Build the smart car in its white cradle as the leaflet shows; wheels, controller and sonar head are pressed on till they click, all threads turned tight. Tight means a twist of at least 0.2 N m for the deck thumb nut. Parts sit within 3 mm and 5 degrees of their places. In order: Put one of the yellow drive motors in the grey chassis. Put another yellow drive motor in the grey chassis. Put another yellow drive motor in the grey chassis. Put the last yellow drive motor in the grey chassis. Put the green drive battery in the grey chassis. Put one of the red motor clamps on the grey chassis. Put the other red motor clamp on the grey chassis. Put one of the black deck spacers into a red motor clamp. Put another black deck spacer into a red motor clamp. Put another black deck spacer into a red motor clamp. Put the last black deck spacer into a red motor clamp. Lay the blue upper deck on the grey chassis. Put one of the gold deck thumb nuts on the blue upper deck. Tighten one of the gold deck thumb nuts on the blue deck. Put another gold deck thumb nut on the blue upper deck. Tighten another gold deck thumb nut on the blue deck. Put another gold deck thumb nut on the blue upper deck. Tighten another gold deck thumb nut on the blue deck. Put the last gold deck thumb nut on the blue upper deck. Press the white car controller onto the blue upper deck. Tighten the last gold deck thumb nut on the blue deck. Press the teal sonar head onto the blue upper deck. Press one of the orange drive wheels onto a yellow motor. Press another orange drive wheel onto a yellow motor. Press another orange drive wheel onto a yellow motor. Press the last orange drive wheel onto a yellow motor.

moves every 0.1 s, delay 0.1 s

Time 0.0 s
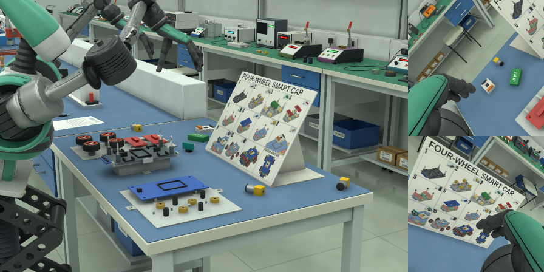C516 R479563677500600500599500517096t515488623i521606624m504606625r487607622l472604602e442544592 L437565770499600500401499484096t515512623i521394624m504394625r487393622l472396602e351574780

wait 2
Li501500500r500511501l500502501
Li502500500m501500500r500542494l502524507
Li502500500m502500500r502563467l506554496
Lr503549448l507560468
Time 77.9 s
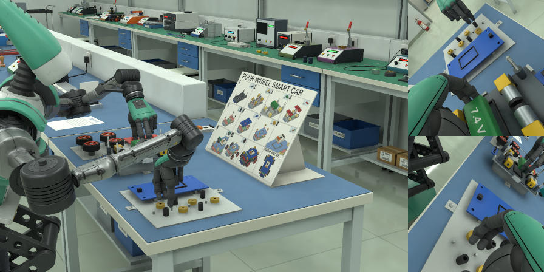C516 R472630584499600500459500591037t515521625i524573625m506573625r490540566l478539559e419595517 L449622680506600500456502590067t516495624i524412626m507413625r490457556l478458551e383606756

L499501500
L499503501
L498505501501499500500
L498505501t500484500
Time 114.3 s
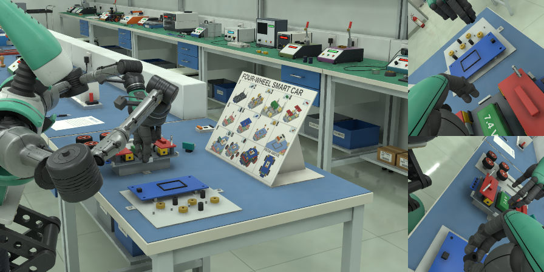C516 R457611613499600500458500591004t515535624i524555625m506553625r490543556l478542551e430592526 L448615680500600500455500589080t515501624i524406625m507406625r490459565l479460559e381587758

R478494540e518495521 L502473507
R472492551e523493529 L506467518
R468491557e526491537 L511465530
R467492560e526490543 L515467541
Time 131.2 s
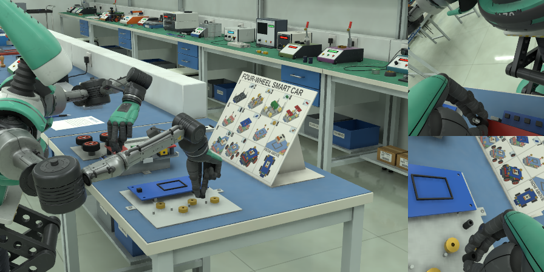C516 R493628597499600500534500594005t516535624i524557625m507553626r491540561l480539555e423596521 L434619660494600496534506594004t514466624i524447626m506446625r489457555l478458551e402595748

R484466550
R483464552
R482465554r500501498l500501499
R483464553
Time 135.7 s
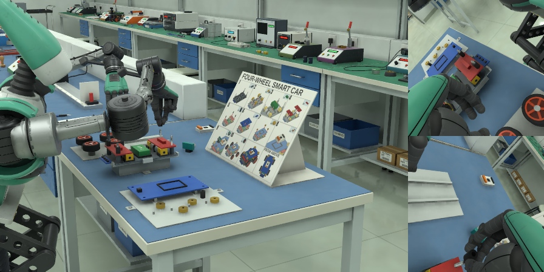C516 R462609699498600501535500594001t515537624i525558626m505549623r490543556l478542550e450580593 L421607720500600500482500598019t515471625i523436625m506436625r490460566l478461560e344585759

R501499495504500504500
hold
R500499499501500501500
hold
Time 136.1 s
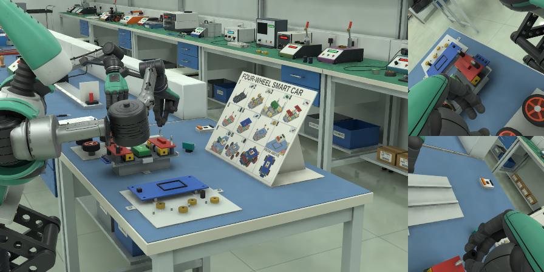C516 R462609698494600506535497594001t515537624i525558626m506549624r490543556l478542550e451582590 L421607720500600500482500598019t515471625i523436625m506436625r490460566l478461560e344585759

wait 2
R500502500500500499500
R499504500
R499505500501500499500
R500504500
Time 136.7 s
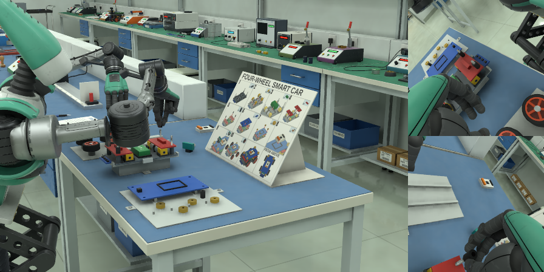C516 R462610698495600506535496594001t515537624i525558626m506549624r490543556l478542550e451583589 L421607720500600500482500598019t515471625i523436625m506436625r490460566l478461560e344585759

R500504500
R500503500
R500503500
R500503500
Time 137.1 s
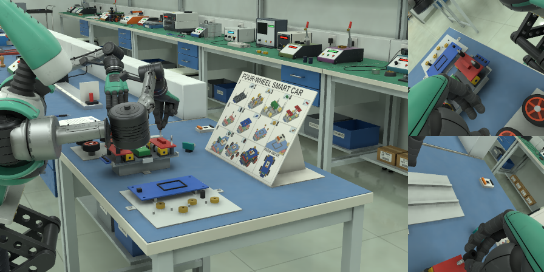C516 R462612698495600507535495594001t515537624i525558626m506549624r490543556l478542550e451584589 L421607720500600500482500598019t515471625i523436625m506436625r490460566l478461560e344585759

R499503500
Rt502507498i497491496m500502501
hold
hold
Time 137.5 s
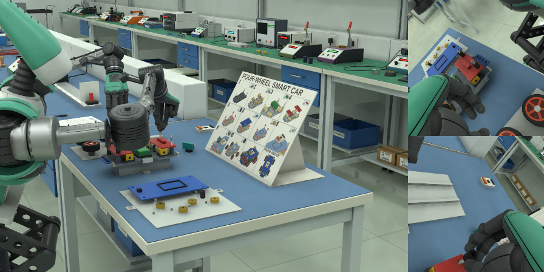C516 R462613698495600507535495594001t515537624i525558625m506549624r490543556l478542550e451584589 L421607720500600500482500598019t515471625i523436625m506436625r490460566l478461560e344585759

R500504499
R500508499
R500513500
R500514500
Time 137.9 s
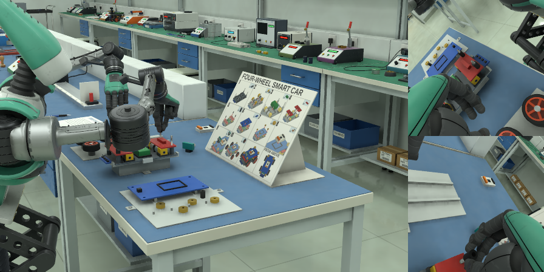C516 R462614698495600507535495594001t516537624i524558625m506549624r490543556l478542550e451585588 L421607720500600500482500598019t515471625i523436625m506436625r490460566l478461560e344585759

R499512500i498491497m500502502
R499507500
R500503500
R500501499
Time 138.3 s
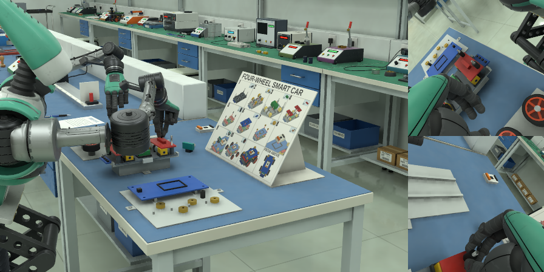C516 R462619698495600507535495594002t516537624i524558625m506549625r490543556l478542550e452588588 L421607720500600500482500598019t515471625i523436625m506436625r490460566l478461560e344585759

hold
hold
hold
Rt500504499i499495498m500501500 Lt500505500i500495500m500494500
Rt500499500i500499500m500500499 Lt500508500i500491500m500491500
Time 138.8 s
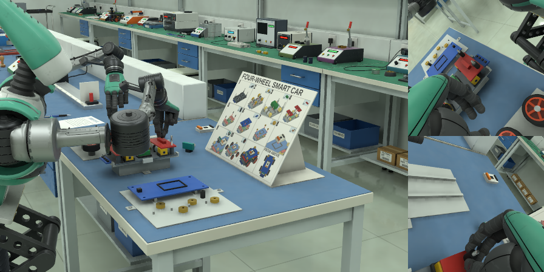C516 R462619698495600507535495594001t516537624i524558625m506549625r490543556l478542550e452588588 L421607720500600500482500598019t515471625i523436625m506436625r490460566l478461560e344585759

Ri500501500m500501500
R500499500t500498500i500502500m500502501
R500494500t500498500i500502500m500503501e500493501
R500487500t500497500i500503500m500504501 Lt500501500
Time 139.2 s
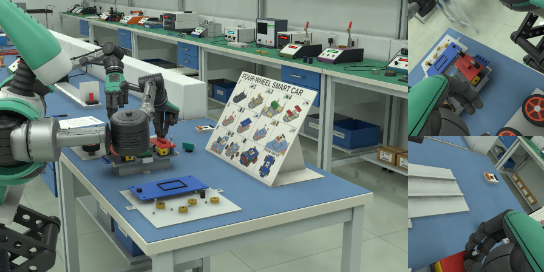C516 R462619698495600507535495594004t516536624i525560626m506549624r490543556l478542550e452588588 L421607720500600500482500598035t515478625i523427625m506428625r490460566l478461560e344585759

R500476499t500494500i499506499m500514500r500499504l500499503
R500468496t500496500m500516500 L500499500
R504468485i499502500m501509500r501497504l501498506
R509475471499501500500i500498500m501502501r500499505l501499503 L501499499
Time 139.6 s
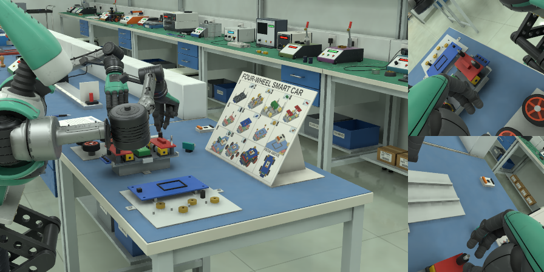C516 R462611697495600507535495594018t515531624i524566625m506562624r490542559l478541553e451583588 L422607720500600500482500598036t515479625i523427625m506427625r490460566l478461560e344586759

R515486455 L505498492500498500500
R518493445499500499500i500498500r500500504l500500502e501502452 L512496482500495500500
R520499438r500500502e498505446 L523493468500491500500
R520499436498499499500r500500502e494506447 L532490456500488500500
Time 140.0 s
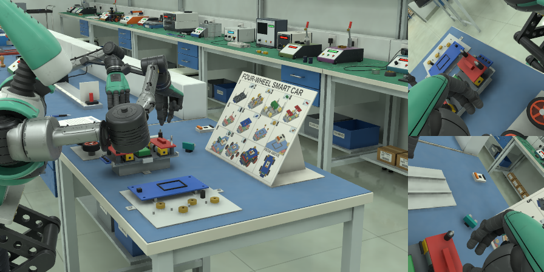C516 R467604681496600506536496593019t515530624i524564625m507564625r490540564l478540557e452582575 L424607717500600500479500598036t515479625i523427625m506427625r490460566l478461560e347586760

R521500436l501500502e490508449 L538489448500485499500
R521500436e487508452 L540488445500484499500
R520500436498500500500e484507454 L541490444500484499500
R520500436e482507457 L541492443500484499500
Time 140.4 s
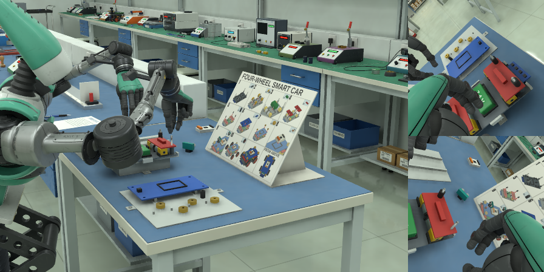C516 R475604656497600505535497594019t515530624i524564625m507564625r490540566l479539559e448585554 L438603697500600500462500592036t515479625i523427625m506427625r490460566l478461560e367587761

R521499437e480505460 L542495443500484499500
R521499437499500500500 L542497442499484499500
R520500437498500499500 L542498443499484499500e558488470
R520499437 L542499443500484499500e554484465
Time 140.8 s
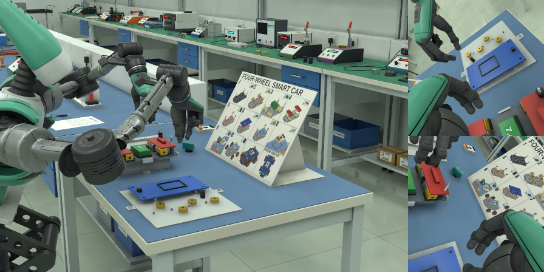C516 R483604630498600503535498594019t515530624i524564625m507564625r490540566l479540559e439588537 L454601675499600501443499582036t515479625i523427625m506427625r490460566l478461560e394586753

R520499437498499500500 L542501443500484499500
R521499437498499500500 L542505444500484499500
R521500437 L541512446500484499500
R520500439498500499500 L539521448500484499500
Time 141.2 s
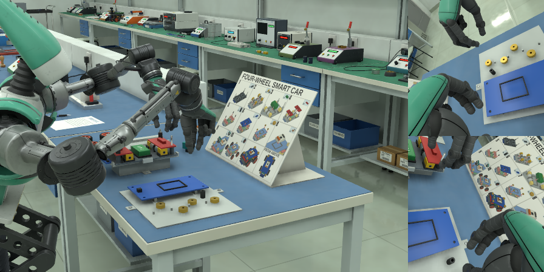C516 R490604608498600502534499594019t515530624i524564625m507564625r490540566l479540559e431589527 L469601654499600501428499570036t515479625i523427625m506427625r490460566l478461560e414580737

R516504448 L537529450500484499500e531499453
R513507460e490499491 L537534452500484499500e527502451
R508510476 L536536453500484499500e523505449
R504507488 L534537456500485499500e519508448
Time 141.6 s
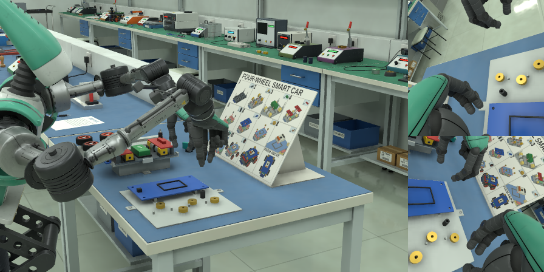C516 R497606583499600500534500594019t515530624i524564625m507564625r490540566l479540559e425590522 L486611631499600501414499550036t515479625i523427625m506427625r490460566l478461560e427580717

R500505497 L526536465500488498500
L518534477500492499500
R500500501 L510527489500496499500
L504518497500498499500
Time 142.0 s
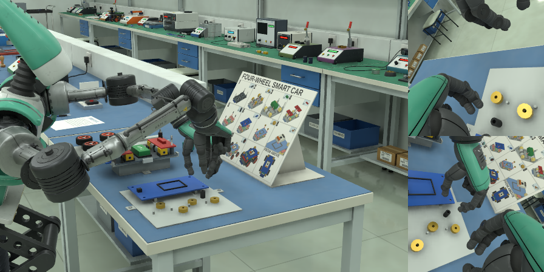C516 R498608580499600500534501594019t515530624i524564625m507564625r490540566l479540559e424590521 L496626616499600502407499536036t515479625i523427625m506427625r490460566l478461560e433584699

L500509500
hold
hold
hold
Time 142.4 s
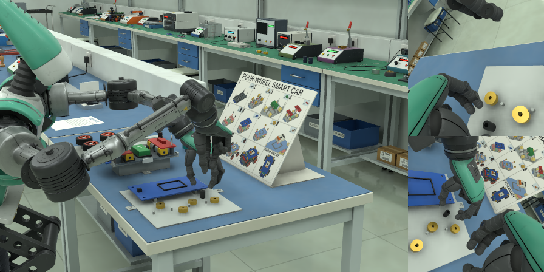C516 R498608580499600500534501594019t515530624i524564625m507564625r490540566l479540559e424590521 L497631615500600502406500534036t515479625i523427625m506427625r490460566l478461560e433586698

L501506502t500496500i500503500m500503500
L501511502t500494500i500505500m500505500
L500515502i500505500m500505500
L500513501t500495500i500505500m500505500
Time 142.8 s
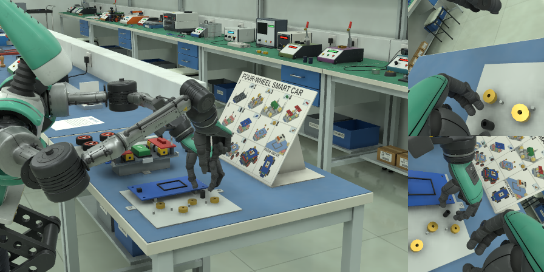C516 R498608580499600500534501594019t515530624i524564625m507564625r490540566l479540559e424590521 L498634616500600502406500534028t515474625i523431626m506431625r490460566l478461560e433587698

L500510500t500495500i500505500m500505500
L500506500t500495500i500505500m500505500
L499503500t500496500i500505500m500505500
Lt500495500i500506500m500505500
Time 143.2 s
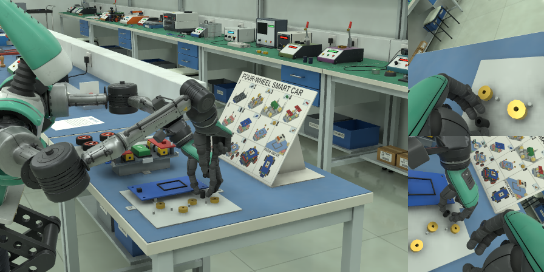C516 R498608580499600500534501594019t515530624i524564625m507564625r490540566l479540559e424590521 L498637616500600502406500534016t515469625i523437626m506437625r490460566l478461560e433589698

L500500500t500495500i500506500m500505500
Lt500495500i500506500m500505500
Lt500500499i500501500m500505500
Lt500500499m500506499
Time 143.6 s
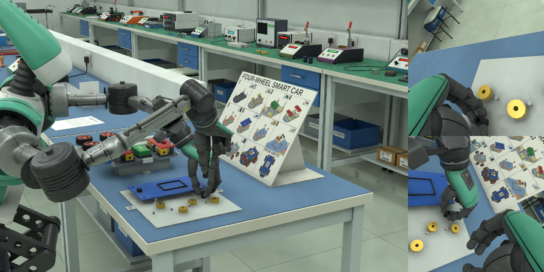C516 R498608580499600500534501594019t515530624i524564625m507564625r490540566l479540559e424590521 L498638616500600502406500534007t515465625i524442626m506443626r490460566l478461560e433590698

Lt500494499i500504499m500501499l501500499
Lt501487497i499507498m500501498r500499498l501499498
L499497500t501489497i499506498r500500497l501500497
L499494500t501490497m500504498r500500497l501500497
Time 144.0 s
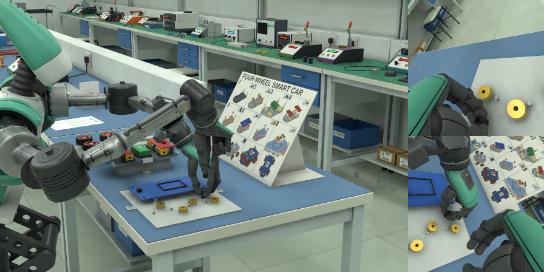C516 R498608580499600500534501594019t515530624i524564625m507564625r490540566l479540559e424590521 L498638616500600502406500534005t515464625i524443626m506444625r490459565l479461558e433590698

L500489500i499506498r500500497l501500497
L500485501r500500497e500490500
L499479504t501490497i498507498r500500497l500500498
L496474509r500500497l500500498
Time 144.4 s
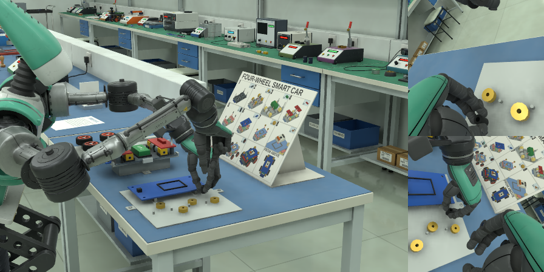C516 R498608580499600500534501594019t515530624i524564625m507564625r490540566l479540559e424590521 L498633616500600502406500534005t515463624i524443626m506444625r490460561l479461555e433588698

L491471522
L485470536r500499497l500499498
L481473551t501488496i499508497m500505498e483489549
L478476559t501487496e476491556
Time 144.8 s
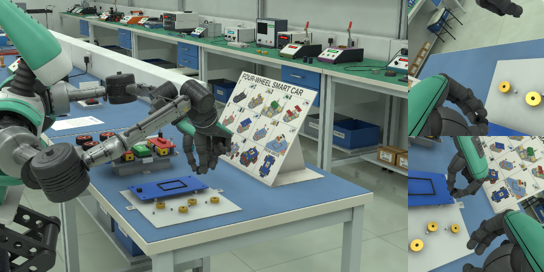C516 R498608580499600500534501594019t515530624i524564625m507564625r490540566l479540559e424590521 L494622626501600501406500534005t515463624i524443626m506444625r490460558l479460552e431583707

L476477563i498508497r500499499l500499499e471493556
L475478563t501486495m499506497e466496554
L475477563r500499499l500499499e463497549
L476477563r500498499e460499545
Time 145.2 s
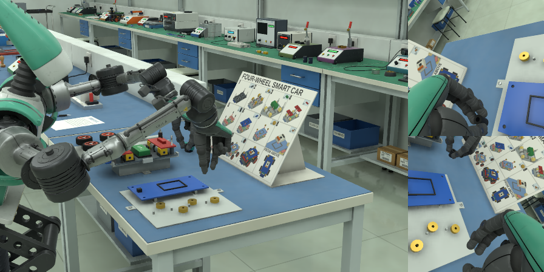C516 R498608580499600500534501594019t515530624i524564625m507564625r490540566l479540559e424590521 L484613651501600501406500534004t515463624i524444626m506444625r490459557l478459551e421580729

L476479561e459501540
L478484557e458501535
L483493545
L488504531
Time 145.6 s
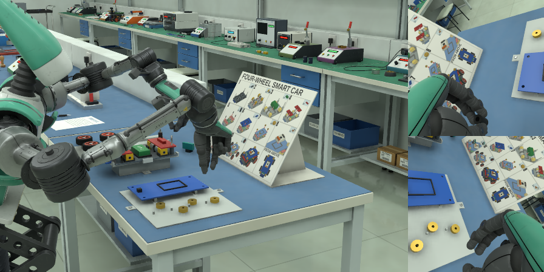C516 R498608580499600500534501594019t515530624i524564625m507564625r490540566l479540559e424590521 L476605675500600500406500534004t515463624i524443626m506445625r490457556l478458551e405580746

L494511516
L498512506
L500508501
hold
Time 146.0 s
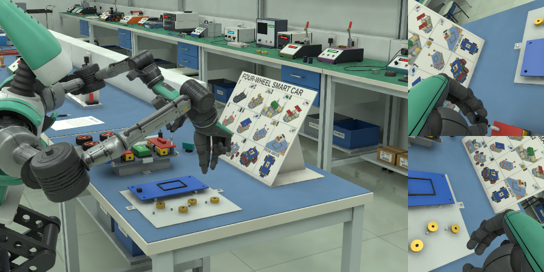C516 R498608580499600500534501594019t515530624i524564625m507564625r490540566l479540559e424590521 L473609681500600501406500534004t515463624i524443626m506445625r490457556l478458551e398583751

hold
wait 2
R495502508500496500500t500494500i500506500m500506500 L499500501498500499500
R488505517500491500500t500488500i500512500m500512500 L498501501496500499500t502487496i498509497m500505498
R478511532500483500500t500484500i500516500m500516500 L497502502496500499500
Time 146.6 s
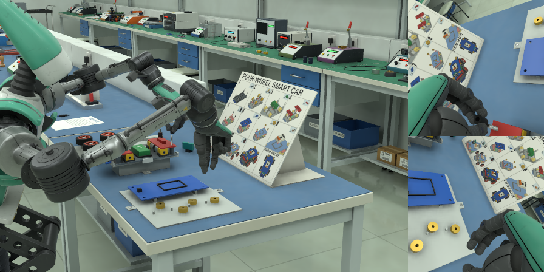C516 R498608580499600500534501594019t515530624i524564625m507564625r490540566l479540559e424590521 L473609681500600501406500534004t515463624i524443626m506445625r490457556l478458551e397583751

R471515543500477500500t500483500i500517500m500517500 L497503502496500499500
R466518552500473500500t500482500i500517500m500517500 L498503501
R464518555500471500500t500482500i500517500m500517500 L499504500
R463519556500471500500t500482499i500515500m500517500e520509522 L500504500
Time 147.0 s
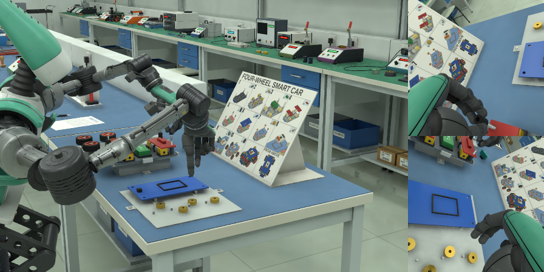C516 R488613597499600499504501600064t515508624i524587625m507587626r490540566l479540559e428593524 L472611681501600495406503534004t515463624i524443626m506445625r490457556l478458551e394585753

R464520554500471500500t500486499i500513499m500514500e521508525 L500504500
R468521547500475501500e519508525 L500503500
R474521538500480501500 L500503500
R484517523501487500500
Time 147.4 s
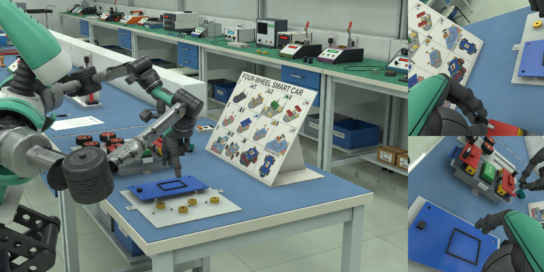C516 R474622618500600499466501594096t515489623i524605625m507605626r490540566l479540559e437596534 L473612681501600495406503534004t515463624i524443626m506445625r490457556l478458551e394585753

R492513511501494500500
hold
R499502500500500500500
L499500500
